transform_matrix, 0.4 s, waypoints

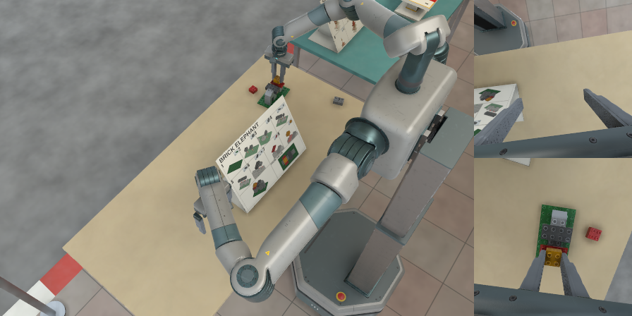R 687 -292 102, 0 0 -100, 99 11 0, 31. L 395 494 261, 0 0 -100, 1 100 0, 128. Base. Camera -126 924 1658, 37 -40 -84, -78 -63 -4
right matrix: -0.108 0.994 0.002 0.687 0.994 0.108 -0.001 -0.292 -0.001 0.002 -1.000 0.102; gripper: 0.031
left matrix: -1.000 0.006 0.002 0.395 0.006 1.000 0.001 0.494 -0.002 0.001 -1.000 0.261; gripper: 0.128
base: 0.000 0.000 0.000

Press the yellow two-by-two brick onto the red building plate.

right matrix: -0.108 0.994 0.002 0.687 0.994 0.108 -0.001 -0.291 -0.001 0.001 -1.000 0.093; gripper: 0.000
